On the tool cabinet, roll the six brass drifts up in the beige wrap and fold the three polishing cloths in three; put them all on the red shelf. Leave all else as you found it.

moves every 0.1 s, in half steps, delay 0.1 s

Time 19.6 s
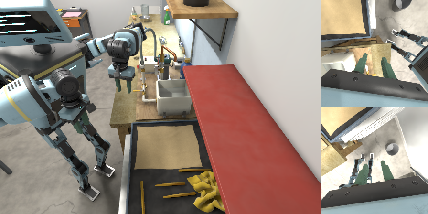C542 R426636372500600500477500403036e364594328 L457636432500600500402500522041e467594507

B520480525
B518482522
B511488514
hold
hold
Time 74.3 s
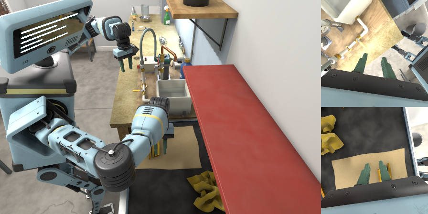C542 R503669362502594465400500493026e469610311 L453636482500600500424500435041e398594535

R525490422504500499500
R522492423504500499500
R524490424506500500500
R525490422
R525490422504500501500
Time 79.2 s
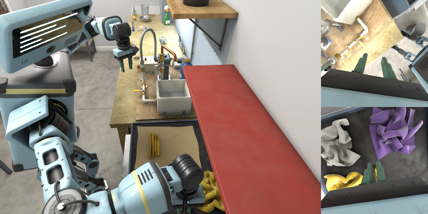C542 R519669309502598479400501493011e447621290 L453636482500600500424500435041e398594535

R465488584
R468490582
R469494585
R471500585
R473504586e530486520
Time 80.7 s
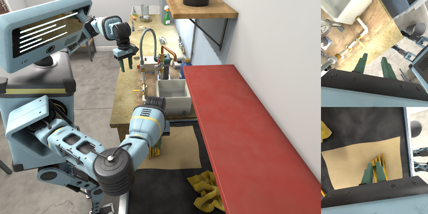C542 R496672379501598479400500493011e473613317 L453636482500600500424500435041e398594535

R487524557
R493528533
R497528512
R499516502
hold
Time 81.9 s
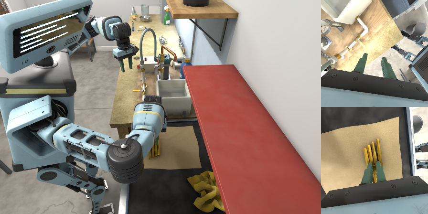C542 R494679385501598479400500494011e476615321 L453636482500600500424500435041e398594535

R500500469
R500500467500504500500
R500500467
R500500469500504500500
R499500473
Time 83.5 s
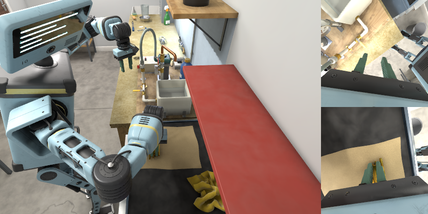C542 R495681372500598479400500499011e470617311 L453636482500600500424500435041e398594535

hold
hold
R502500501
R502502501
R500504500
R500504500
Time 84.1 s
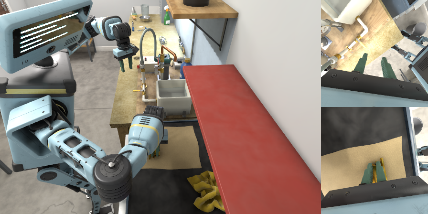C542 R495681372500598479400500499011e470617311 L453636482500600500424500435041e398594535

R500500500
R500498500
hold
hold
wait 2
R500500500500500500515
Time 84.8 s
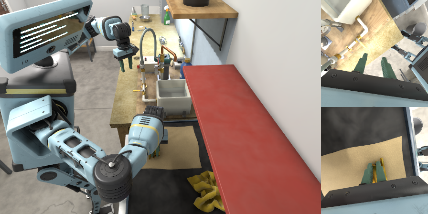C542 R495681372500598479400500499011e470617311 L453636482500600500424500435041e398594535

R500500500500500500508
hold
hold
hold
hold
R502484499500500500503
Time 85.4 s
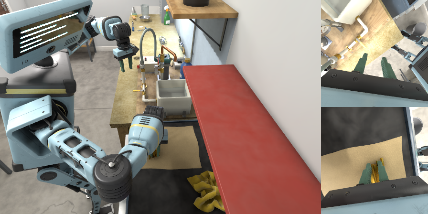C542 R495681372500598479400500499019e470617311 L453636482500600500424500435041e398594535

R506468500502500499500
R519468505506498493500
R532480511511494489500
R543490516517492484500
R549496519520490478500
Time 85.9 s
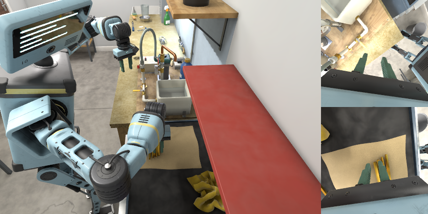C542 R502675374509599487400508495022e468616309 L453636482500600500424500435041e398594535

R550500522520488478500
R550500522520488478500
R552498522521488477500
R552498522521488477500
R552498522520488478500
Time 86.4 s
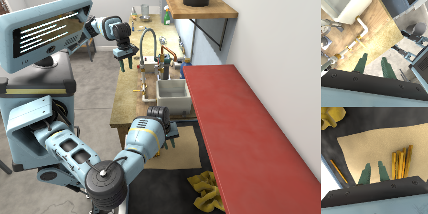C542 R516675380530595508405530488022e466619306 L453636482500600500424500435041e398594535

R552498522522488481500
R555502525518490488500e505500505
R562504525514492495500e517496521
R568504526510492503500
R568506526507492506500
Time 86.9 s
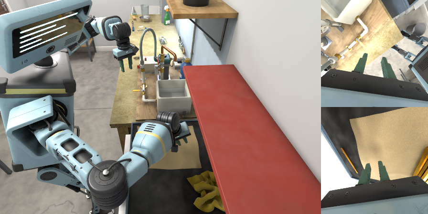C542 R532675387536590524410540485022e469619309 L453636482500600500424500435041e398593535

R568508526506492508500
R568508526508492508500
R568506524508494508500
R566508524506496510500
R561506520501496513500
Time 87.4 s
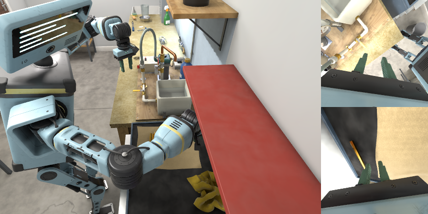C542 R551677394526591532407533481022e478621325 L453636482500600500424500435041e398593535

R550508515496498515500
R537504510496500514500
R525504507498502508500
R514500502499502504500
R504500499
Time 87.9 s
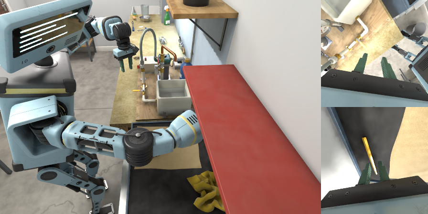C542 R560678396516594530405523480022e484623341 L453636482500600500424500435041e398593535

hold
hold
R504502501
R506506502499500502500
R508510502499500504500
R510512503497500503500
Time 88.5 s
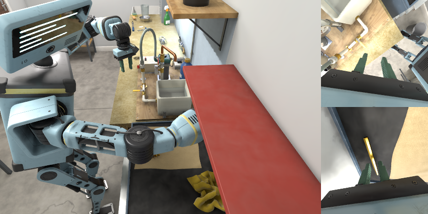C542 R561679397515594530404521480022e484623344 L453636482500600500424500435041e398594535

R510516503497500503500
R506516502
R504512499
R502506499
R500504500
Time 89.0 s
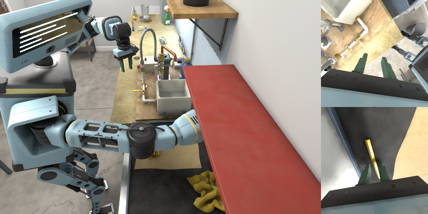C542 R562682397513595529404520480022e485625348 L453636482500600500424500435041e398594535

hold
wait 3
R500502500
R500504500
R500506500
R500500500
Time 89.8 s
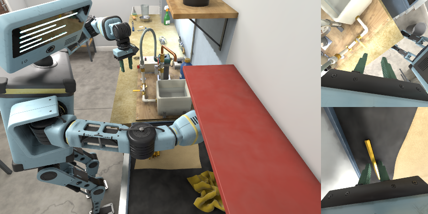C542 R562683397513595529404520480022e485625348 L453636482500600500424500435041e398593535

hold
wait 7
R500498500500500500478
hold
hold
hold
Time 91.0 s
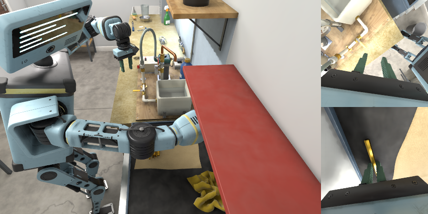C542 R562682397513595529404520480010e485625348 L453636482500600500424500435041e398593535

hold
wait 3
R500504500499500504514
R500506500500498508508
R500508500499498512500
R502504501497500510500
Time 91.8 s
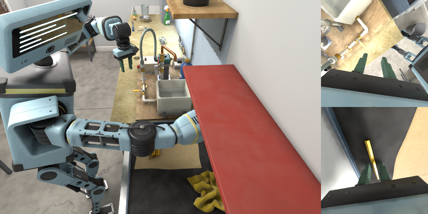C542 R562683396508596529403514479018e486626354 L453636482500600500424500435041e398594535

hold
R499502502
hold
hold
hold
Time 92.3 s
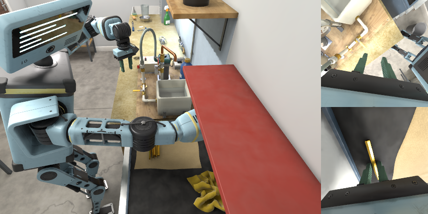C542 R562683397506596528403513479017e486626356 L453636482500600500424500435041e398593535

hold
hold
R499504502
R499506502
R499508502
R499510502
R500500500
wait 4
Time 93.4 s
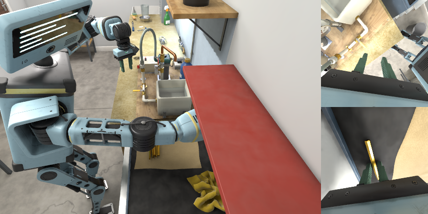C542 R562683397506596528403512479018e486626356 L453636482500600500424500435041e398594535

hold
R501500502
hold
hold
hold
R501500498500500500482
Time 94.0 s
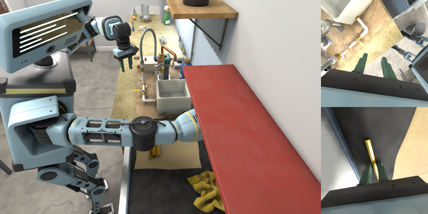C542 R562683397506596528403512479018e486626357 L453636482500600500424500435041e398593535

hold
R500500500
hold
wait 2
R494486498502500494500
R484474498503502488500
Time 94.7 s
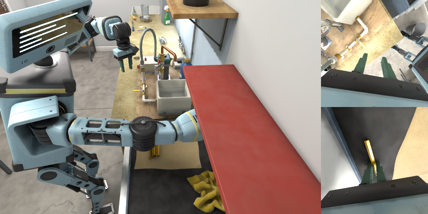C542 R562683397507596528403513479011e486626353 L453636482500600500424500435041e398594535

R469472494504504486500
R456478493503504488500
R448484494503504488500
R439488496503504490500
R436492493502506492500
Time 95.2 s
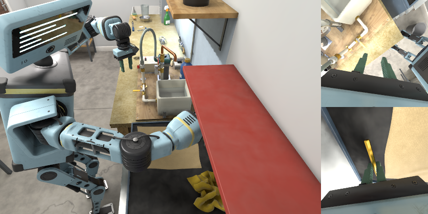C542 R552677395520593530405525483011e480621329 L453636482500600500424500435041e398594535

R436492493502506492500
R434490493501506498500
R434492493501506504500
R432494492499506510500
R432494492498506514500
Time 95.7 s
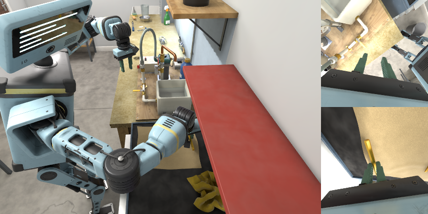C542 R534675393523593529404527489011e473620315 L453636482500600500424500435041e398594535

R432492492498506514500e482490475
R432490490498506514500e482490475
R432492490500506515500e482496475
R432494490500508515500e481498476
R432494492498506516500
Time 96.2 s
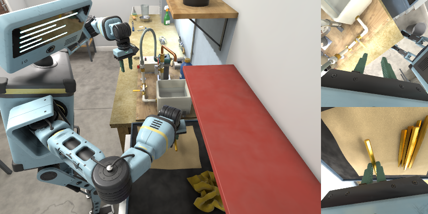C542 R515674390513595527401515495011e467619308 L453636482500600500424500435041e398594535

R431498494498506516500
R438510494500504516500
R450514495500502516500
R468518498499500512500
R484520500
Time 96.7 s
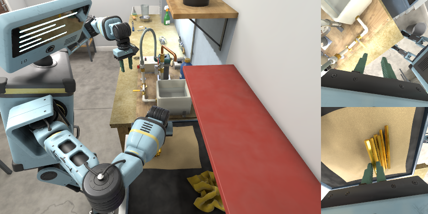C542 R499675389500597526400500499011e465620305 L453636482500600500424500435041e398593535

R494514500
hold
hold
R502504499
R502506499
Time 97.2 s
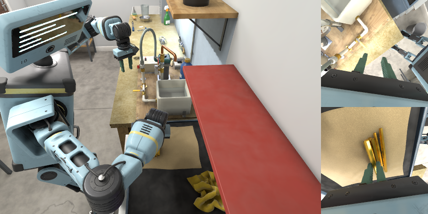C542 R498678389499597526400500499011e465620305 L453636482500600500424500435041e398593535

R502506499
hold
hold
hold
R500498500500500500514
R500498500500500500505
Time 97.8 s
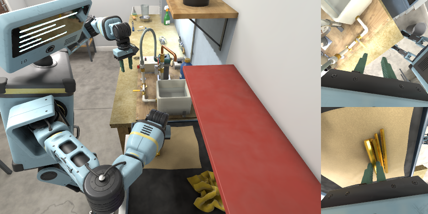C542 R498679389499597526400500499011e465621305 L453636482500600500424500435041e398593535

hold
hold
hold
hold
hold
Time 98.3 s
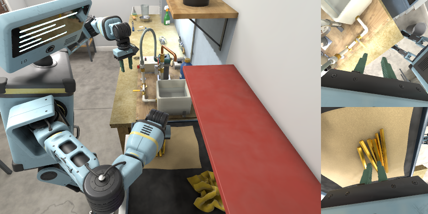C542 R498678389499597526400500499016e465620305 L453636482500600500424500435041e398593535

hold
R500500500496500501540
R502500501488498499540
R504498501482496497540
R504496501478494498540
R504496501477494500540
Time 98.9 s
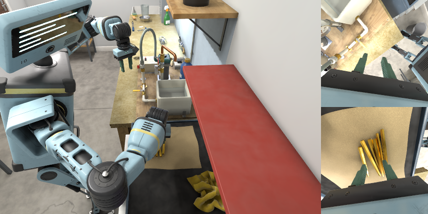C542 R499678389500599516400500497060e469619310 L453636482500600500424500435041e398593535

R504496501477494500536
R502498501482496499500
R502500501488498499500
R500500500
hold
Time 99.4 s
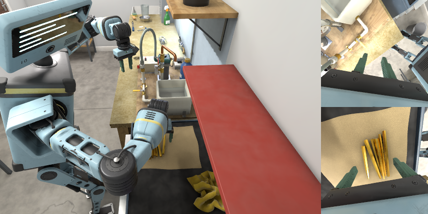C542 R499678389500600500400500493103e473618316 L453636482500600500424500435041e398593535

hold
hold
R500504500e500494500
R500510500
R501514502
R501518502
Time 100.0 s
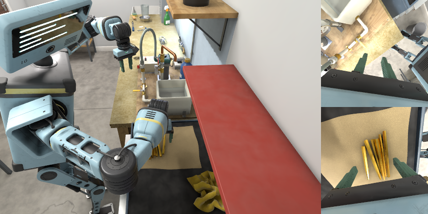C542 R499679389500600500400500493103e473618316 L453636482500600500424500435041e398593535

R499520502
R499518502
R499514502
R502510501
hold
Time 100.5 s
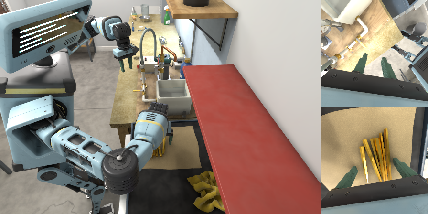C542 R499683390500600500400500493103e474619317 L453636482500600500424500435041e398593535

hold
hold
R500500500500500500481
hold
hold
hold
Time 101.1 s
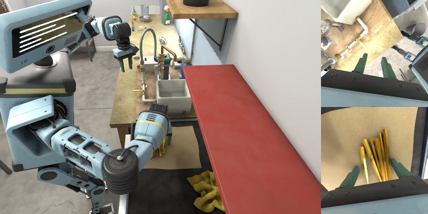C542 R499684390500600500400500493084e474619317 L453636482500600500424500435041e398593535

hold
hold
hold
hold
R500500500500500500485
